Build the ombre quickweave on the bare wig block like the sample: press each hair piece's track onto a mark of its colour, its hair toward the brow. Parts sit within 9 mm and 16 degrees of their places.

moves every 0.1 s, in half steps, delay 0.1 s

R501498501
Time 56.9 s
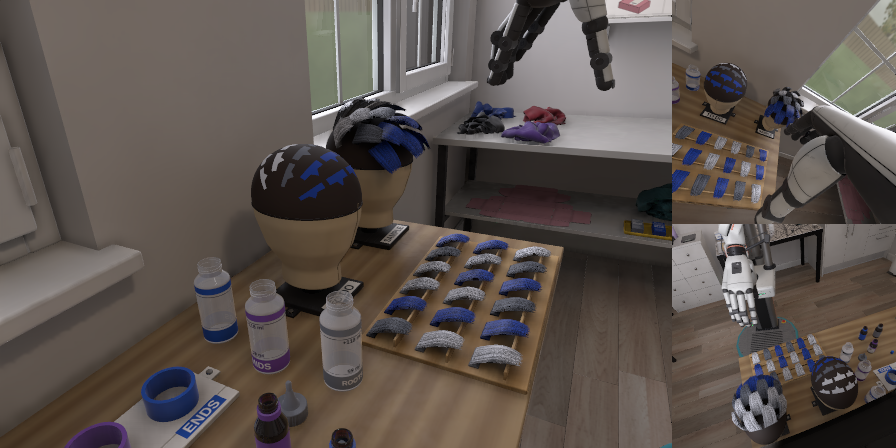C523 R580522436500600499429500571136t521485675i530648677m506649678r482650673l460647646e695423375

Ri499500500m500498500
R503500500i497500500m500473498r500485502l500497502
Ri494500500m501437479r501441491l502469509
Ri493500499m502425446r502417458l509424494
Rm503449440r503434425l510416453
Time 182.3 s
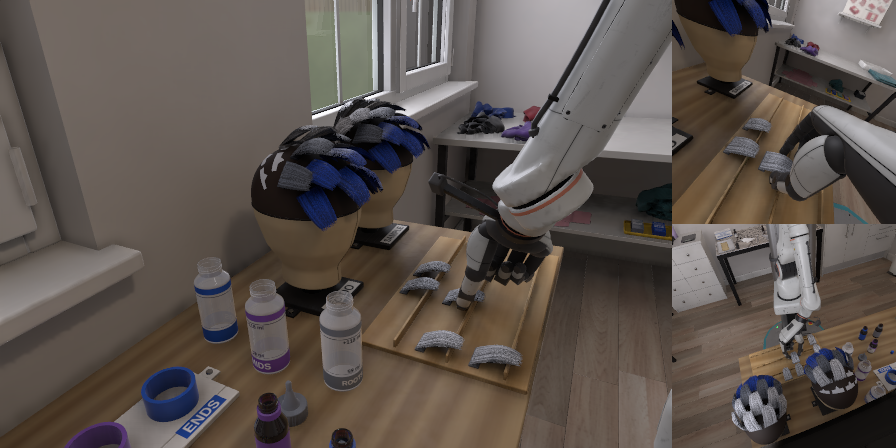C523 R551605417474595515548500587017t522539677i522594678m509562604r486557593l470556584e597453356

R503444497504500496500t501514497m500500495r500500496l501501496
R501418493507500490500i501487497m500500496r500500496
R497400489511500483500m500500496r499501496l500501497
R486394486514500480500m500500496r499501496l500501497
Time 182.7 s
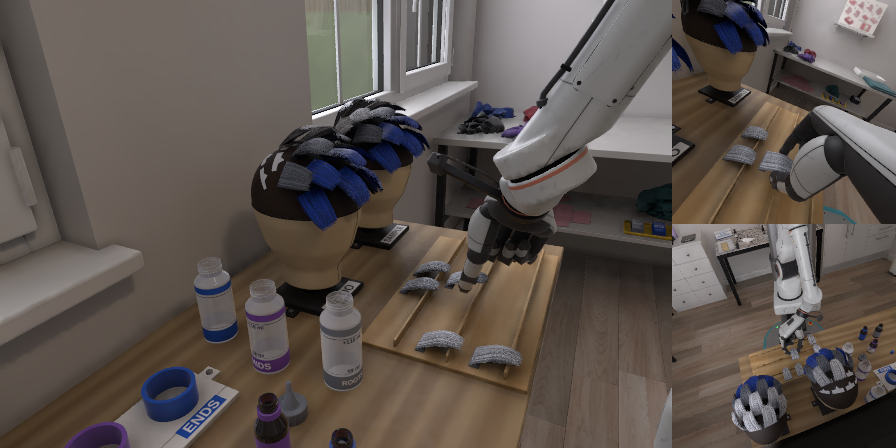C523 R552594417477596518548495587016t522540676i522593678m509562598r486557587l470557578e607449350

R477396486514500480500m500500496r500501496l500501497
R465398484513500479500m500500496r500501496l500501497
R456404484513498479500m500501496l500501497
R445406484514498480500r499502498
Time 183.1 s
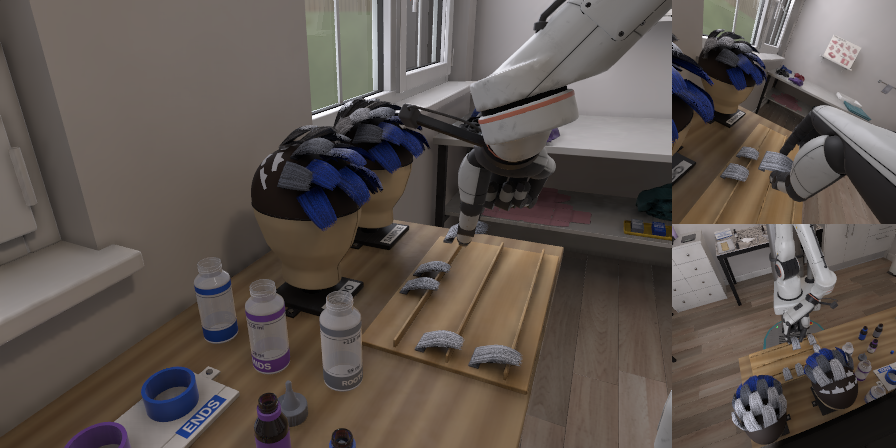C523 R548571414491596528546479586016t522540676i521594678m509562592r486558582l469559575e616448344

R436412487514500480500m500502498r499502498
R428418487516500479500
R424424488516500479500
R419432490514498480500
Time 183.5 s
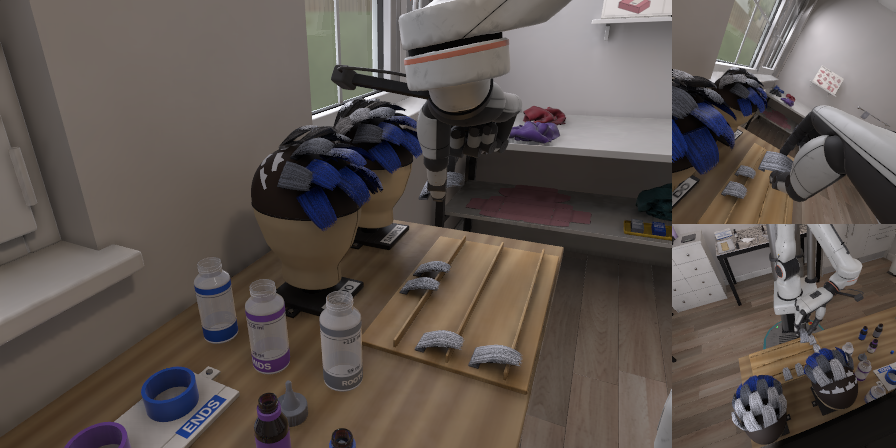C523 R535551411506592538541463583017t522540676i521594678m509564589r485560580l469559573e609449344

R415438491514498480500
R417446493516500482500
R418454494513500484500
R418460497511498486500
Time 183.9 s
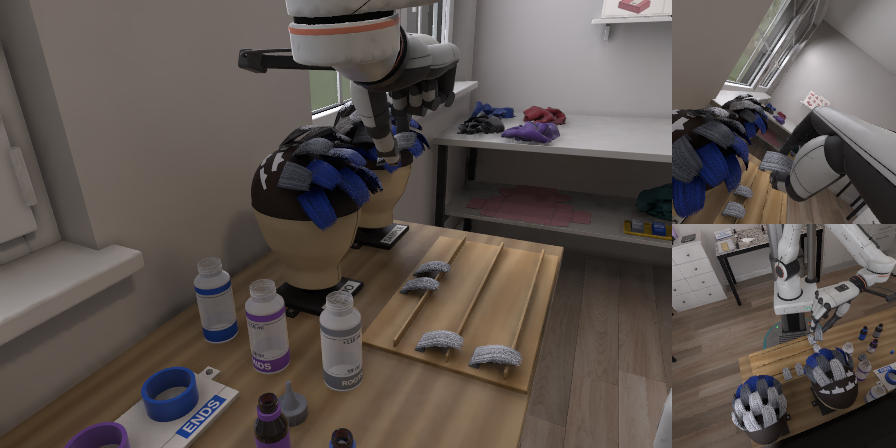C523 R518537409519586548534449579017t522540676i521594678m509564589r485560580l469559573e592453344

R417464498510498490500
R419472501506498494500
R424478505
R425484510
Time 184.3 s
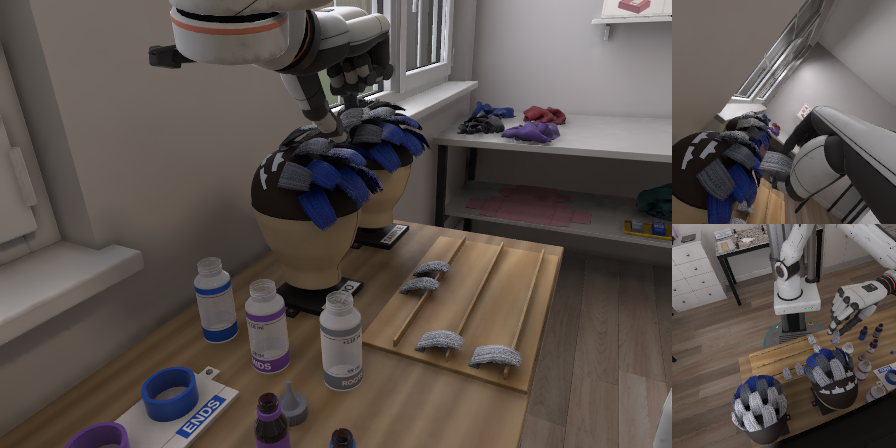C523 R502530408525581553529442576017t522540676i521594678m509564589r485560580l469559573e576461344

R425494513
R429512520
R435530528
R457550534
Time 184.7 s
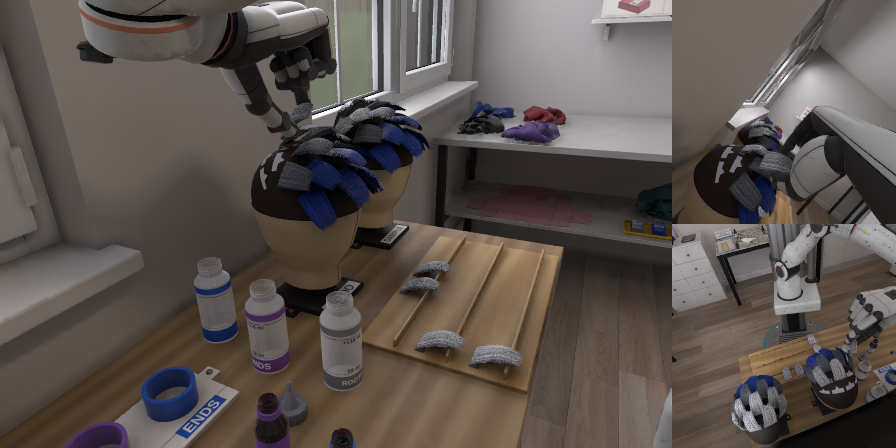C523 R483528411526581553529441576017t522540676i521594678m509564589r485560580l469559573e563472345

R484556532
R501540524
R506516511t500513497r500501499
R506502503
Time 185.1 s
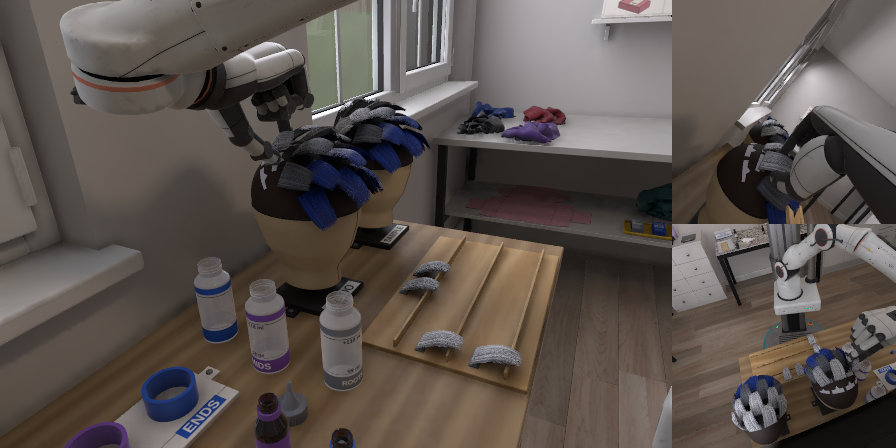C523 R477539417526581553529441576017t522540676i521594678m509564589r485560580l469559573e556480347

hold
hold
hold
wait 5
R497504506499504496500
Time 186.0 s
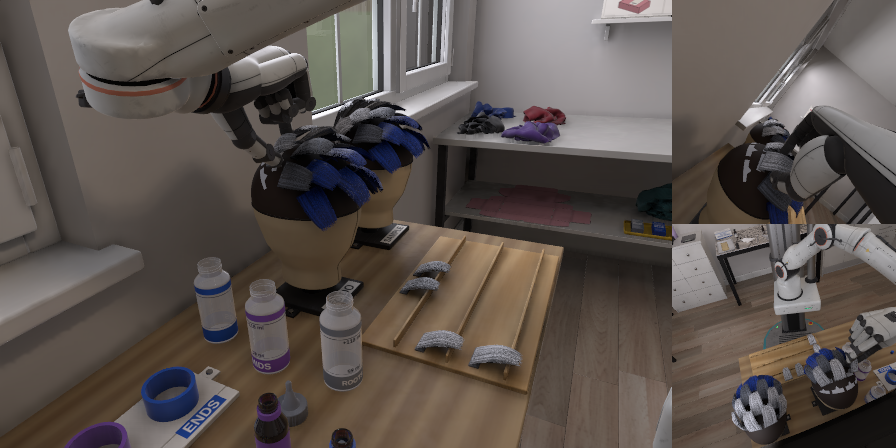C523 R478539417525581553528441576017t521540676i521594678m509564589r486561579l469559572e557479348

R493508510497506492500
R497510508497506492500
R504506504
R507504504
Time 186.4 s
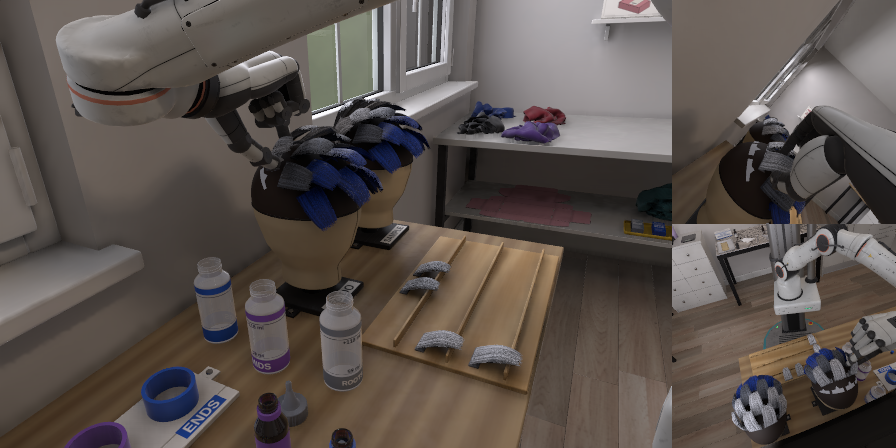C523 R477541419531580551528441576017t521540676i521594678m509564589r486561579l469559572e553484349

R507502504
R506502503
R506504503
hold
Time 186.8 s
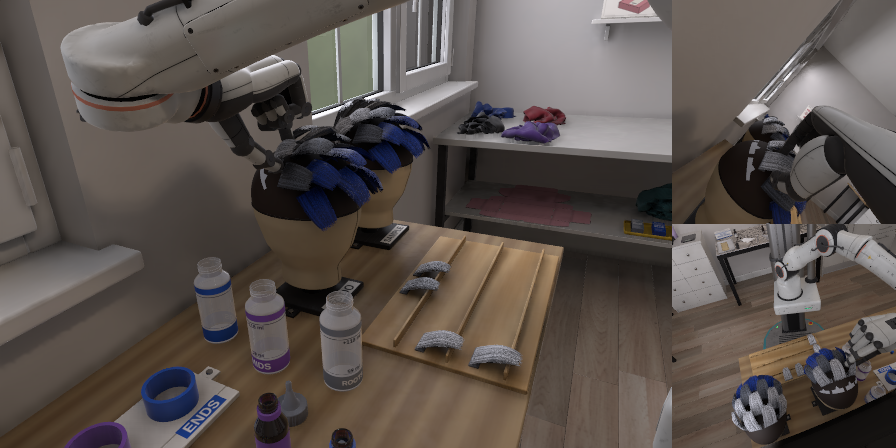C523 R477542419531580551528441576017t521540676i521594678m509564589r486561579l469559572e553484349

R506504503
hold
R506504503500500500500
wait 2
R504502501t500506499i501493499
R504500501t500499500i500499500
R503500500i500501500
R501496499t500499500i500502500
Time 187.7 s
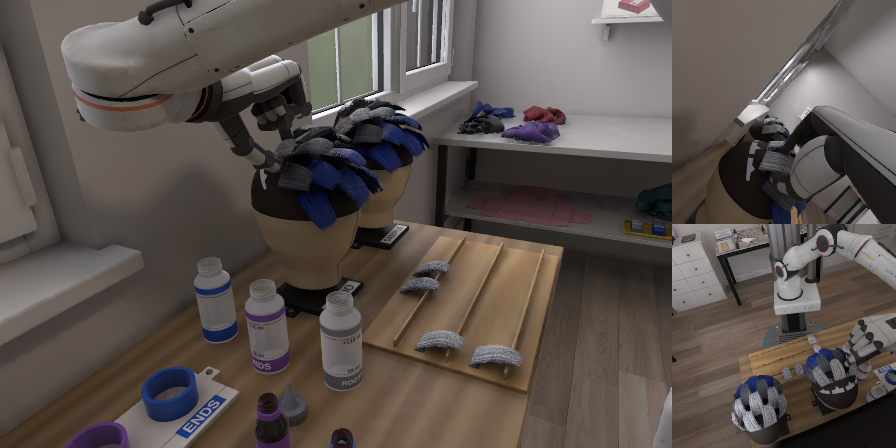C523 R477542419531580551528441576019t521539677i521594678m509564589r486561579l469559572e553484349

R493478490t500499500i500502500
R484456482t500498500i500502500
R487428484t500498500
R496414493m500498507r500498506l501497504
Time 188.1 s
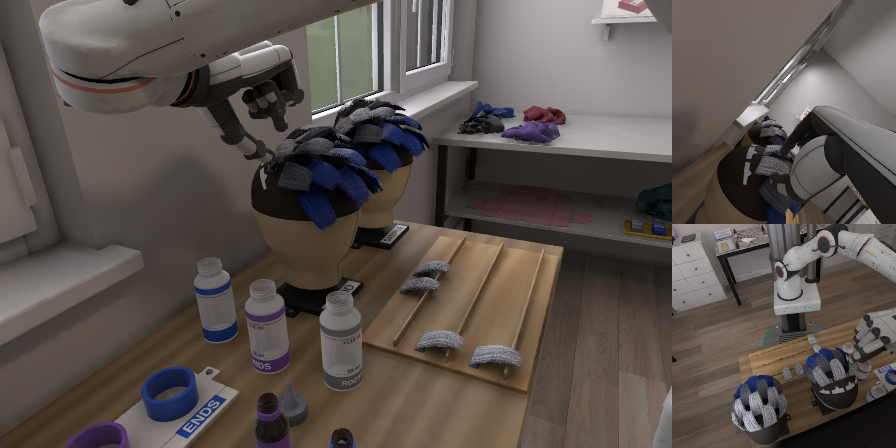C523 R475536417531580551528441576022t521537677i521597678m509564589r486561579l469559572e552485348

R506420500t500497500i500502500m500497510r500498505l501496505
R510442504t501497500m500499510r500498509l500499506
R508470506m500500507l500499504
Rm499501506r500499506
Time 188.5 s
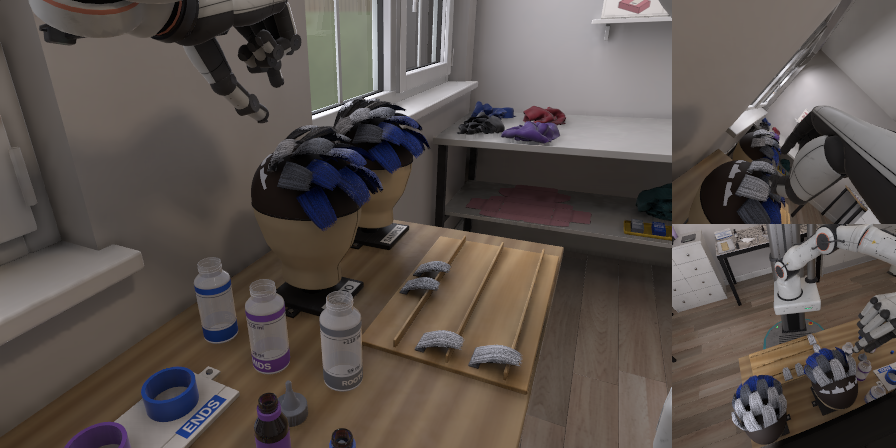C523 R475521417531580551528441576025t521534677i521600678m509562600r486558588l469556579e554483348

Rm499500503r500499504l501500502
R503498500m500500503r500500503l501500502
Rr500500502l501500502
Rl501500503 B498494500
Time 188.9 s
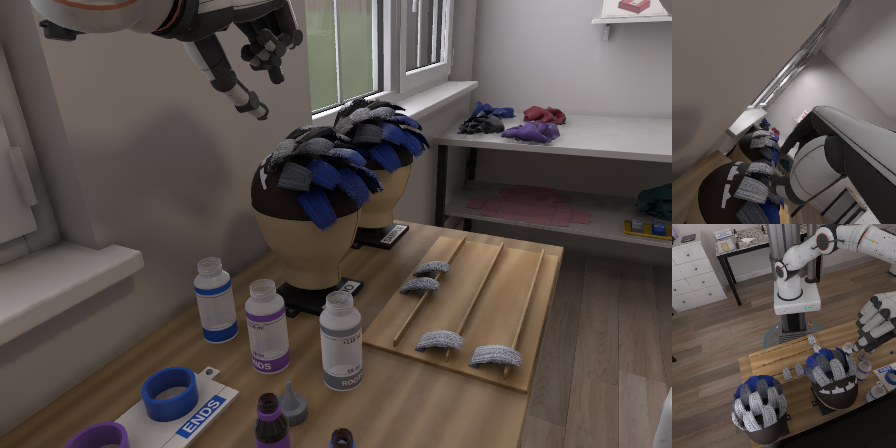C523 R475520417531580551528441576026t521533677i521600679m509561604r486557593l469556582e554483348

B495484500
B491473500
Rl500500501 B487463500
B484455500
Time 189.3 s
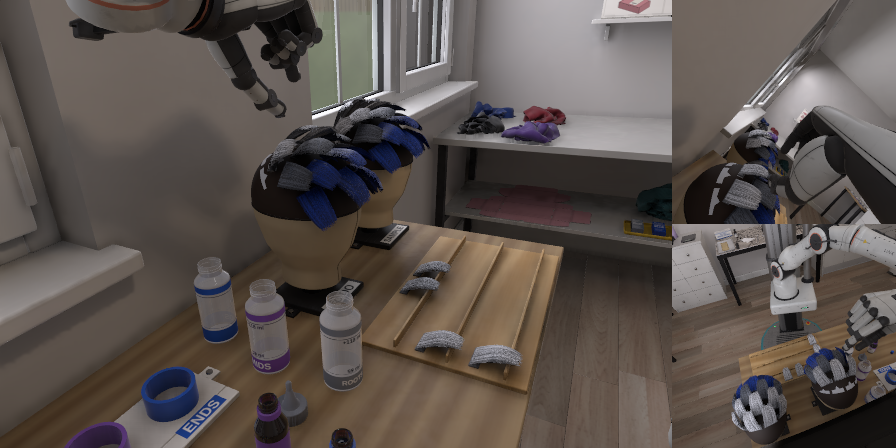C523 R481520420531580551528441575026t521533677i521600679m509561605r486557594l470556584e560483351

B481447500
B480443500
B479439500
B479438500
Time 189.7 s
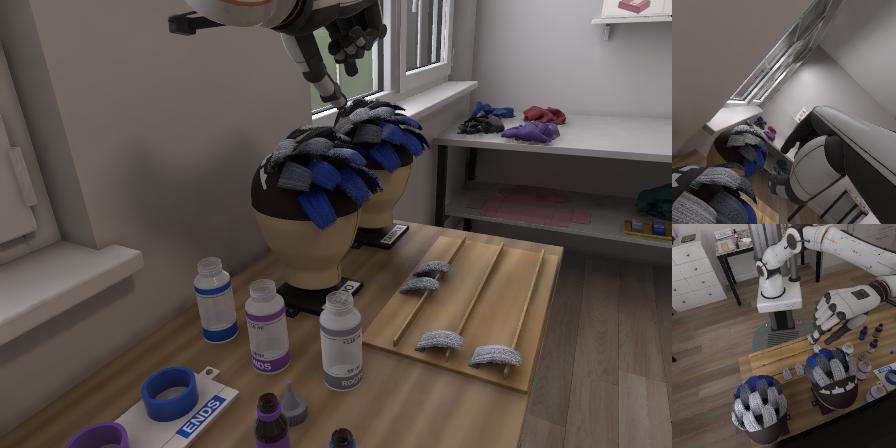C523 R505520432531580551528441575026t521533677i521600679m509561605r486557594l470556585e581483361

B479440500
B480444500
B482449500
B485456500
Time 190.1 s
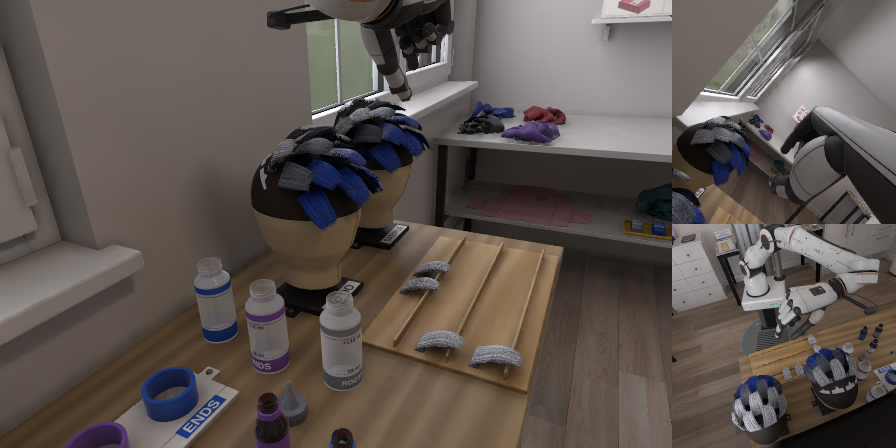C523 R530520444531580551528441576026t521533677i521600679m509561605r486557594l470556585e606483374

B488464500
B491473500
B494484500
hold
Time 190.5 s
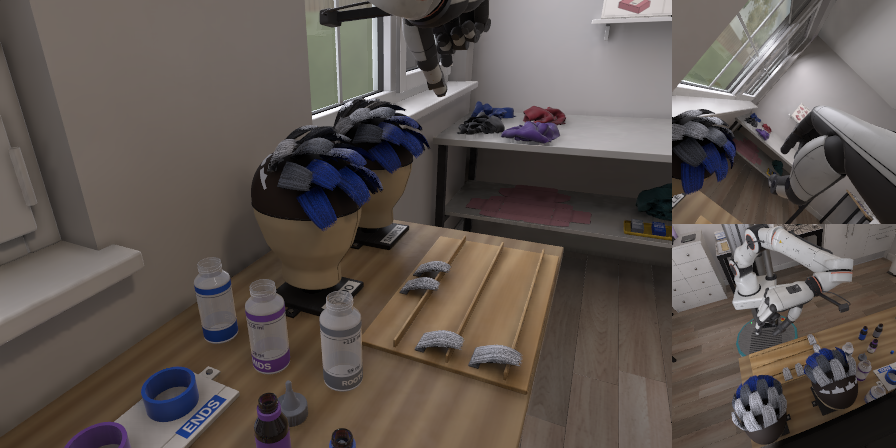C523 R544520451531580551528441576026t521533677i521600679m509561605r486557594l470556585e622483381

hold
hold
hold
hold
